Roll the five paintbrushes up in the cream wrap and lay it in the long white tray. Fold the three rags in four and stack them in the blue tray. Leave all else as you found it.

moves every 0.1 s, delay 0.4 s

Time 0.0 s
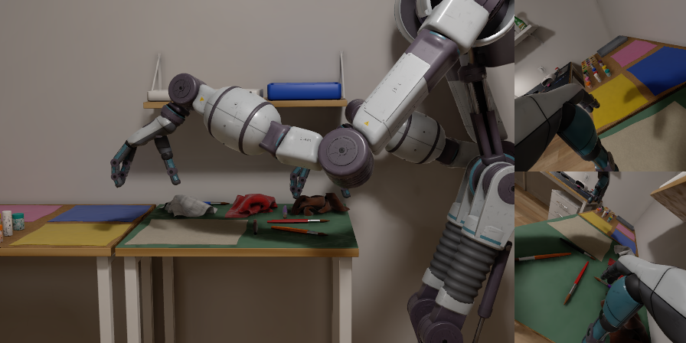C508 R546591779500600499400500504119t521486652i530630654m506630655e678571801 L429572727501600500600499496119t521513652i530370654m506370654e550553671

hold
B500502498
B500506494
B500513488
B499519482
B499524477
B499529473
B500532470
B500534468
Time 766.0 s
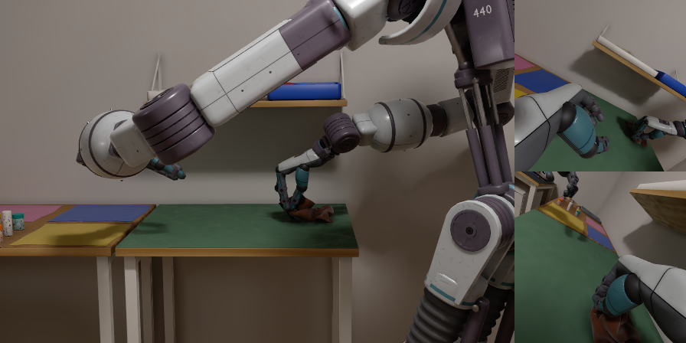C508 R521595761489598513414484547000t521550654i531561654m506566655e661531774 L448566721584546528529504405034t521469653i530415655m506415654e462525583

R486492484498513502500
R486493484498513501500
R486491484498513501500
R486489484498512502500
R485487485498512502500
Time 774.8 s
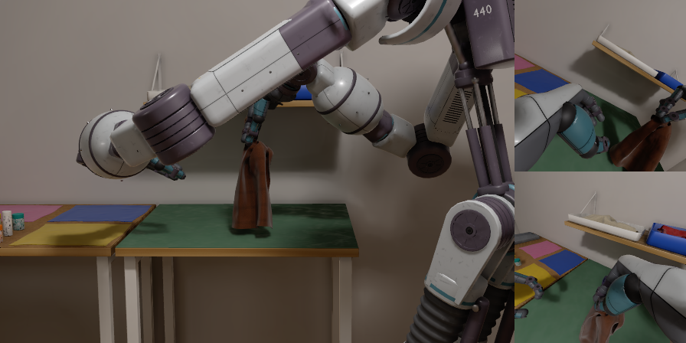C508 R494546736460591495480497598000t520550654i530562655m505566656e614558748 L448567721584546528530504405034t521469653i530415655m506415654e462525583

hold
hold
hold
hold
hold
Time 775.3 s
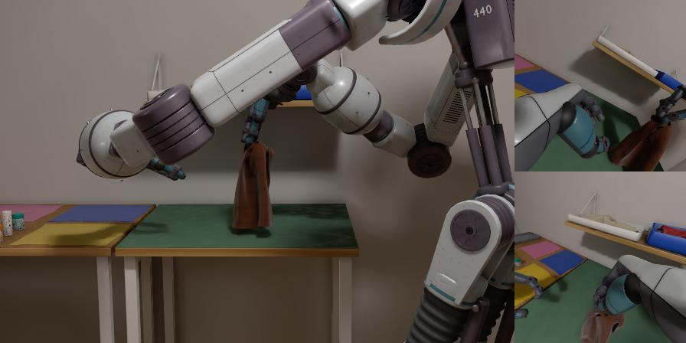C508 R494546736460591495480497598000t520550654i530562655m505566656e614558748 L448567721584546528530504405034t521469653i530415655m506415654e462525583

hold
hold
hold
hold
hold
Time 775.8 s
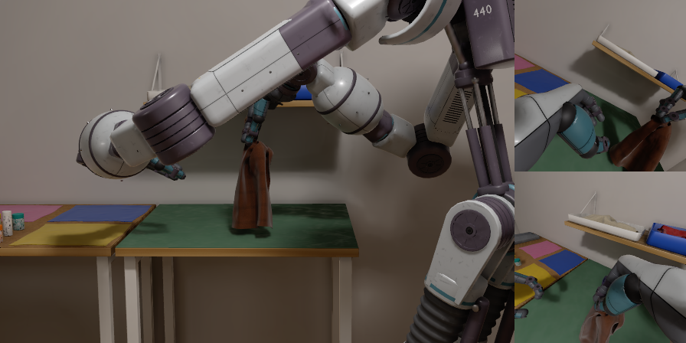C508 R494546736460591495480497598000t520550654i530562655m505566656e614558748 L448567721584546528530504405034t521469653i530415655m506415654e462525583

hold
hold
hold
hold
hold
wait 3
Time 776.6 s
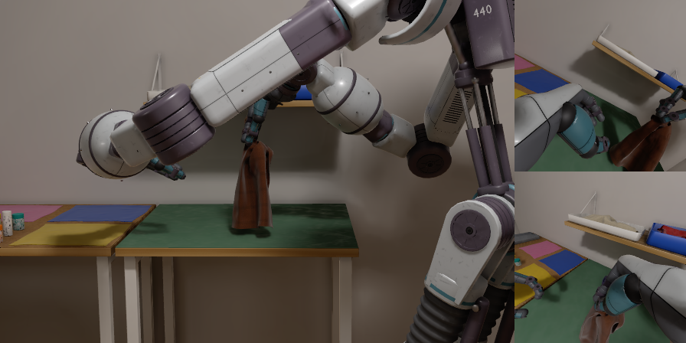C508 R494546736460591495480497598000t520550654i530562655m505566656e614558748 L448567721584546528530504405034t521469653i530415655m506415654e462525583

R500499500500498500500
R499498499500496500500
R499497498501493500500
R499497498501491500500
R498497497501491499500
R498496498501491499500
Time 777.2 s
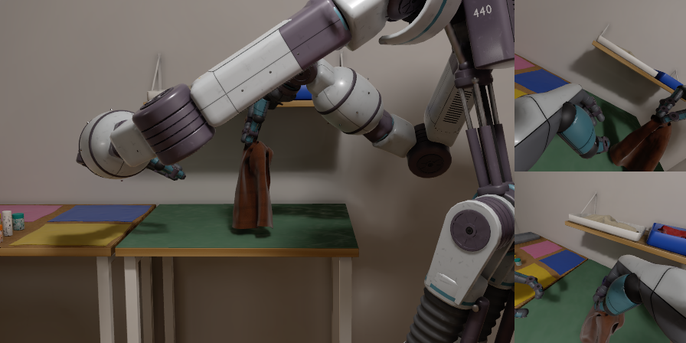C508 R494546736460591495479497598000t520550654i530562655m505566656e614558748 L448567721584546528530504405034t521469653i530415655m506415654e462525583

R498496497502490500500
R498496497502489500500t502512496i500493497m501495497
R498496497501490499500t502511496
R498496498501490499500t502512496e505492511
R498497498501490500500t502511497i499493498e506492512
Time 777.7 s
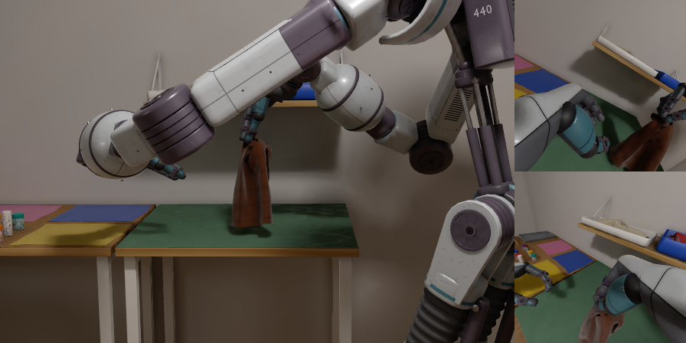C508 R493544735462592490464495593000t520550654i530562655m505566656e616555752 L448567721584546528530504405034t521469653i530415655m506415654e462525583

R498496498501490500500t502512497i499493498
R499497497501490499500t501511497
R498496497501490500500
R498496497501490500500
R498496498501490499500
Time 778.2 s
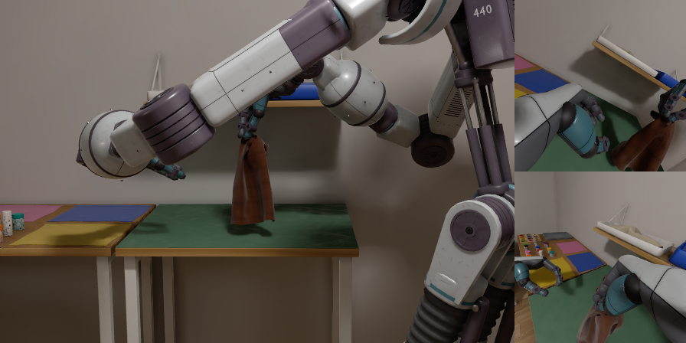C508 R492542733465593487447492584000t521550654i530562654m506566655e618552757 L448567721584546528530504405034t521469653i530415655m506415654e462525583

R498496498501490499500
R498497498501490500500
R498497498501490500500
R498496498501490500500
R498496498501490500500
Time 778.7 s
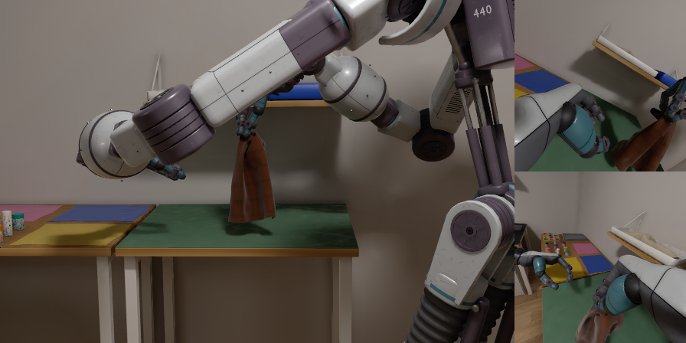C508 R492541731470594483432491572000t520550654i530561655m506566655e620548762 L448567721584546528530504405034t521469653i530415655m506415654e462525583

R498497498501490500500e502490509
R498497497501490500500
R498497497501490500500t502512496
R498497497502490501500
R498497498502490501500
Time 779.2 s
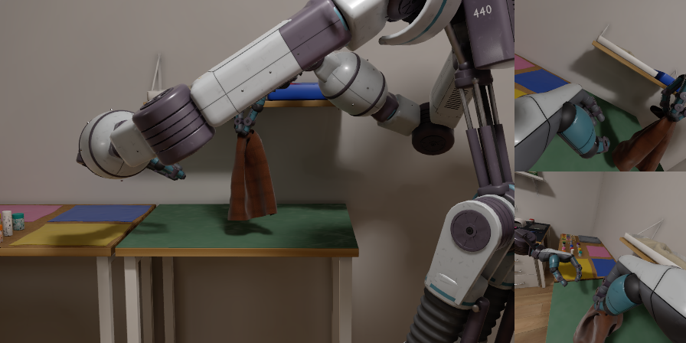C508 R491539730474594480419490558000t520550654i530561655m506566655e621544766 L448567721584546528530504405034t521469653i530415655m506415654e462525583

R498497498501490501500t502511497
R498497498501490501500
R498497497501490501500
R498497497501490500500
R498497498501491500500
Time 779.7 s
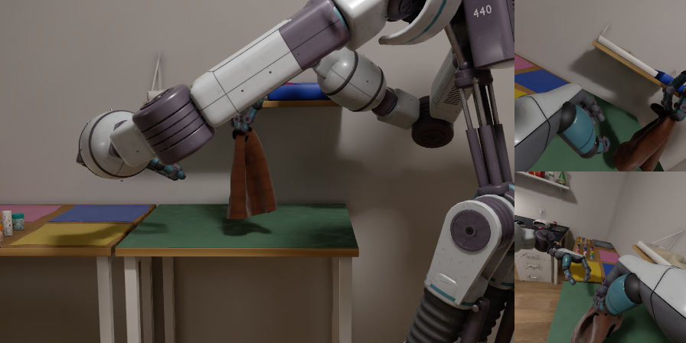C508 R490537728477595479410488541000t521550654i530561655m506566655e622540770 L448567721584546528530504405034t521469653i530415655m506415654e462525583

R498497498502491501500
R499497498502490501500
R499497498501490501500
R498497498501490501500
R498497498501490500500
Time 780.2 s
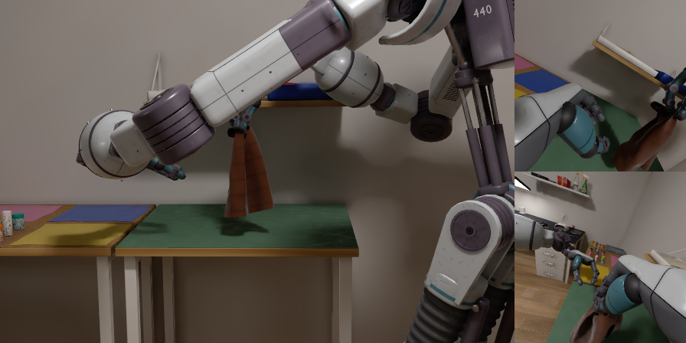C508 R489536727481595477404486523000t521549654i530561654m506566655e622536773 L448567721584546528530504405034t521469653i530415655m506415654e462525583

R497497497501490500500
R498497497502490501500
R498497498502490501500
R498497498501490501500
R498498497501490500500
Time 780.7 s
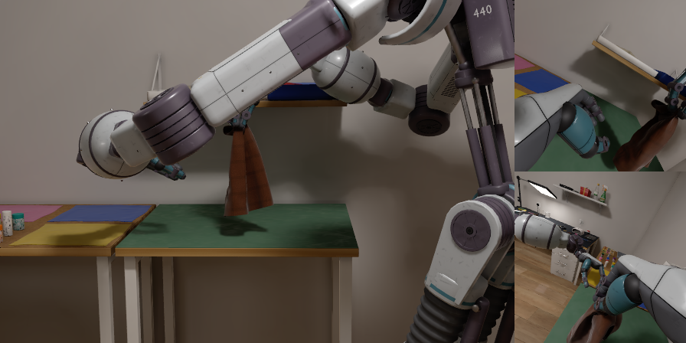C508 R488534725484596477401484504000t521549654i530561654m506565655e621532775 L448567721584546528530504405034t521469653i530415655m506415654e462525583

R498498498501490500500
R498497498502491501500
R498498498501492501500
R498499499501493500500
R499499500501495500500
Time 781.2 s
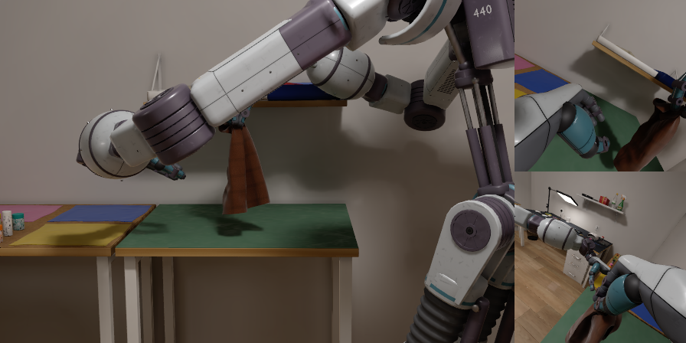C508 R487533724487597477403483485000t521549654i530561654m506565655e618529777 L448567721584546528529504405034t521469653i530415655m506415654e462525583

R499499500500497500500
hold
hold
hold
hold
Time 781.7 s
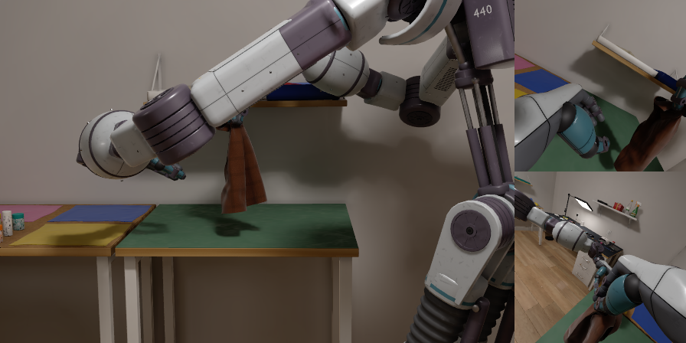C508 R486532723489597478406483470000t521549654i530561654m506565655e615527778 L448567721584546528530504405034t521469653i530415655m506415654e462525583

hold
hold
hold
hold
hold
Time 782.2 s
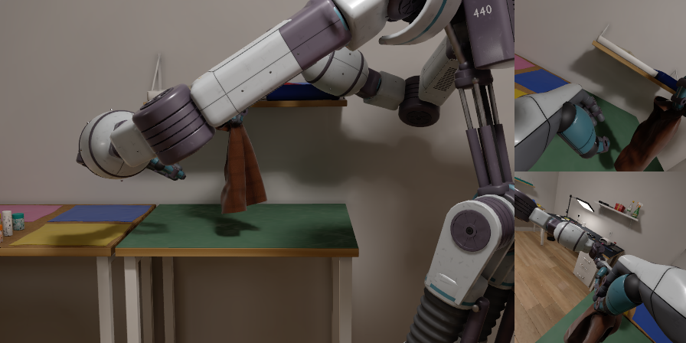C508 R486532723490597478406483470000t521549654i530561654m506565655e615527778 L448567721584546528530504405034t521469653i530415655m506415654e462525583

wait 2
R500500500
R500498497502500500500
R500497493503501500500
R500495489505501501500
R500494485506501501500
R500493484506502501500
R500493485506502501500
R500495488505501500500t502512496
R500496491504500500500
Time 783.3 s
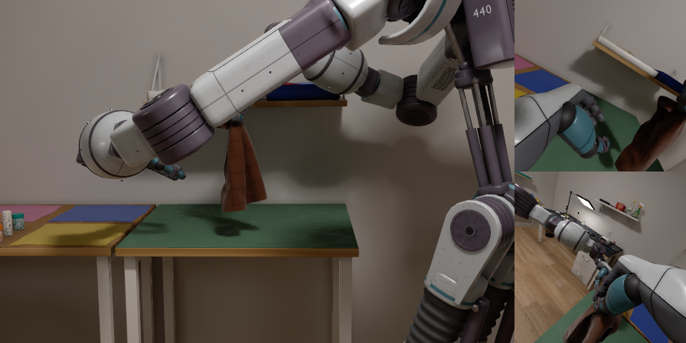C508 R486530720489598483406484470000t521549654i530561654m506565655e613526778 L448567721584546528529504405034t521469653i530415655m506415654e462525583

R500498496
R500499499
hold
hold
hold
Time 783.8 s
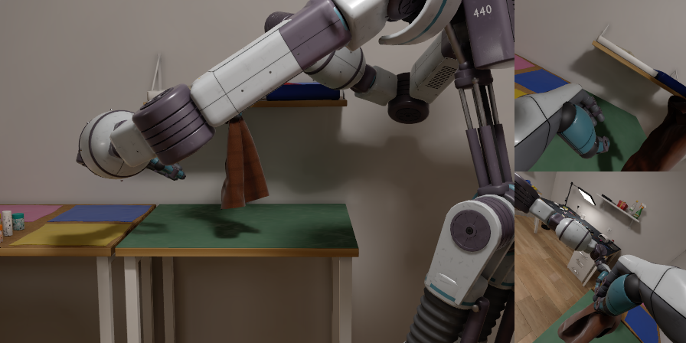C508 R486527713488599493406486470000t521549654i530561654m506565655e607524778 L448567721584546528529504405034t521469653i530415655m506415654e462525583

hold
hold
hold
hold
hold
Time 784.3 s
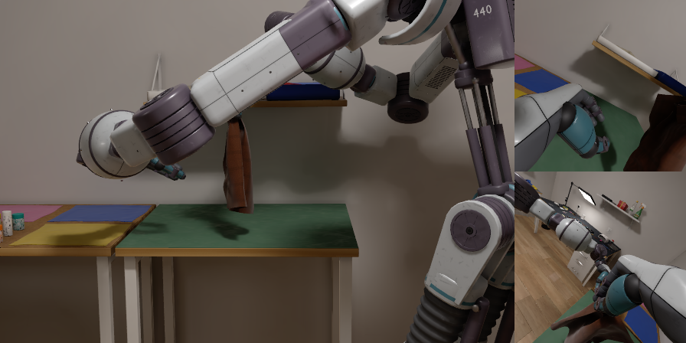C508 R486527713488599493406486470000t521549654i530561654m506565655e607524778 L448567721584546528530504405034t521469653i530415655m506415654e462525583

hold
hold
hold
hold
hold
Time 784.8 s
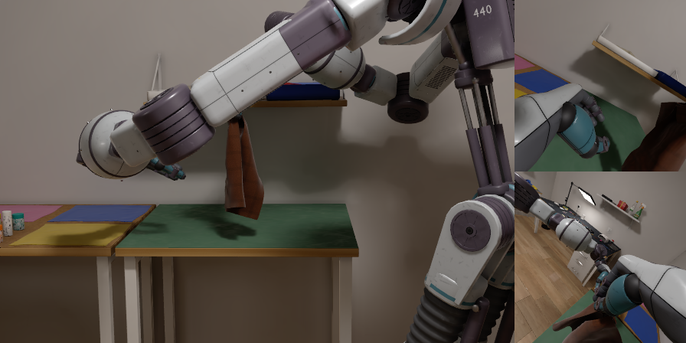C508 R486527713488599493406486470000t521549654i530561654m506565655e607524778 L448567721584546528530504405034t521469653i530415655m506415654e462525583

hold
hold
hold
hold
hold
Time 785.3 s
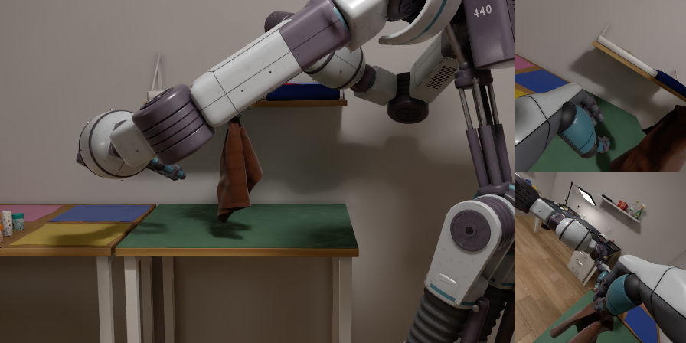C508 R486527713488599493406486470000t521549654i530561654m506565655e607524778 L448567721584546528530504405034t521469653i530415655m506415654e462525583

hold
hold
hold
hold
hold
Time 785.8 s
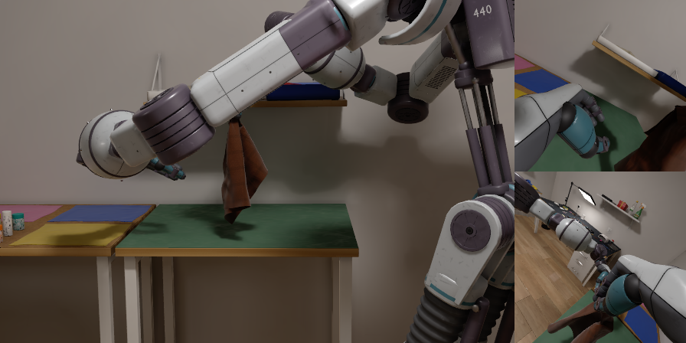C508 R486527713488599493406486470000t521549654i530561654m506565655e607524778 L448567721584546528530504405034t521469653i530415655m506415654e462525583

hold
hold
hold
hold
hold
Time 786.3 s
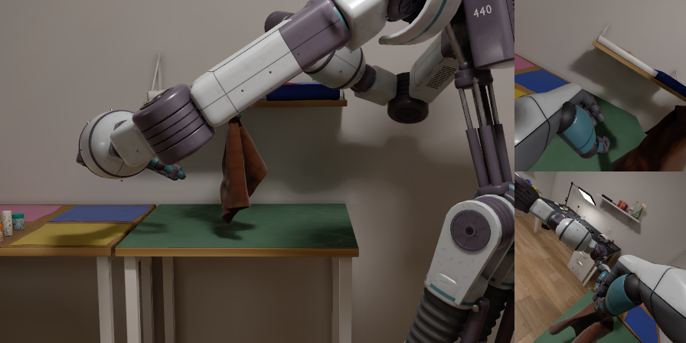C508 R486527713488599493406486470000t521549654i530561654m506565655e607524778 L448567721584546528530504405034t521469653i530415655m506415654e462525583

hold
hold
hold
hold
hold
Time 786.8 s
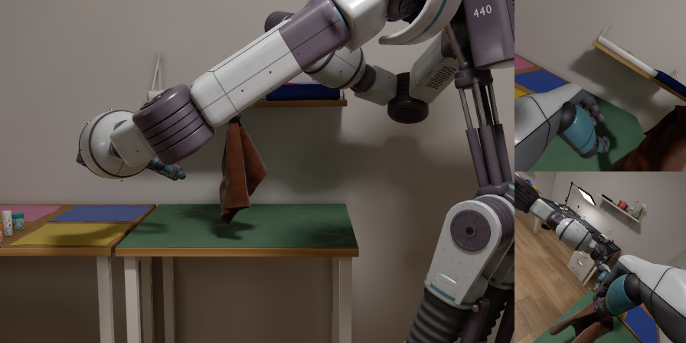C508 R486527713488599493406486470000t521549654i530561654m506565655e607524778 L448567721584546528530504405034t521469653i530415655m506415654e462525583

hold
hold
hold
hold
hold
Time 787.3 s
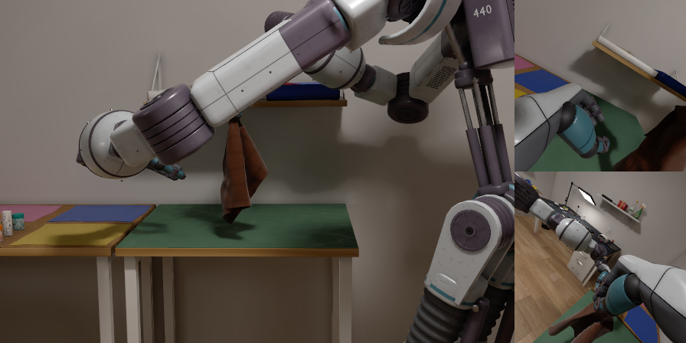C508 R486527713488599493406486470000t521549654i530561654m506565655e607524778 L448567721584546528530504405034t521469653i530415655m506415654e462525583

hold
hold
hold
hold
hold
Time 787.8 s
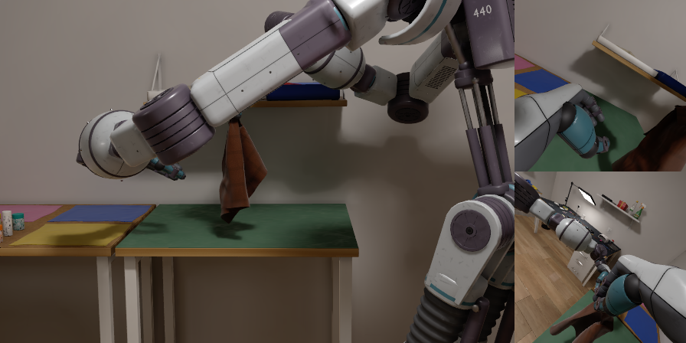C508 R486527713488599493406486470000t521549654i530561654m506565655e607524778 L448567721584546528530504405034t521469653i530415655m506415654e462525583

hold
hold
hold
hold
hold
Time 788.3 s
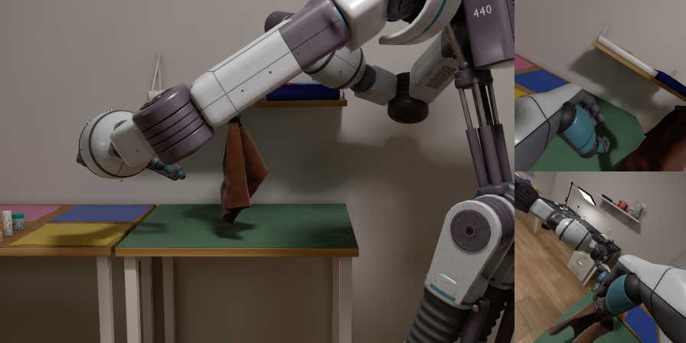C508 R486527713488599493406486470000t521549654i530561654m506565655e607524778 L448567721584546528530504405034t521469653i530415655m506415654e462525583

hold
hold
R500498500 L500501499501500498500
R500495500 L501502498501499496500
R500492499e497493503 L502503497502498494500
R500489499 L502502496503498492500
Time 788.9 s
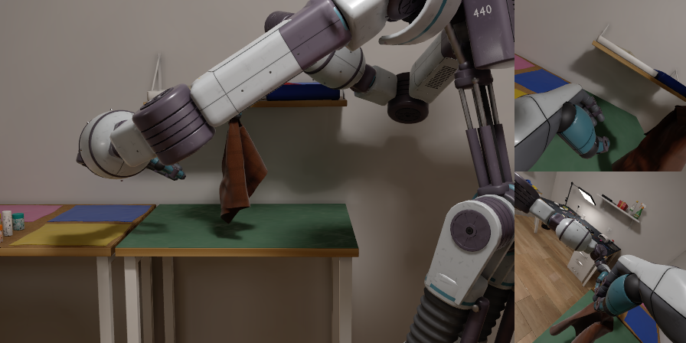C508 R486527713488599493406486470000t521549654i530561654m506565655e607524778 L448567721584546528530504405034t521469653i530415655m506415654e462525583

R500488499 L503504495503498491500
R500488499 L503505496503498490500
R500487499 L503505496503498490500
R500487499 L504504497503498490500
R500487500 L505504497503497490500
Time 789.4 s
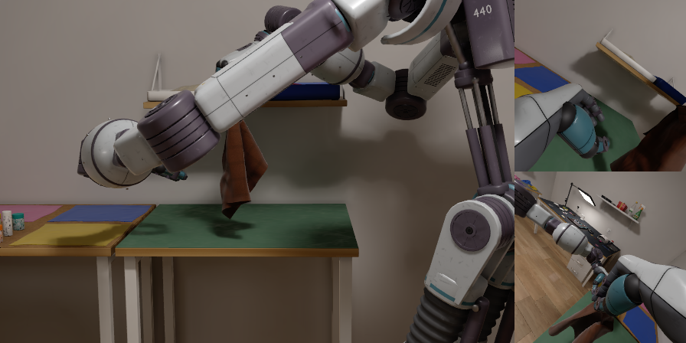C508 R486523713488599493406486470000t521549654i530561654m506565655e606522779 L449567719588536531532504405034t521469653i530415655m506415654e464528582

R500487499 L505504497503497490500
R500487499 L505504496503498490500e516519500
R500487499 L506504497503498490500e521524502
R500488500 L507505498504498490500e522525503
R500487500 L506504498504498490500e523524504
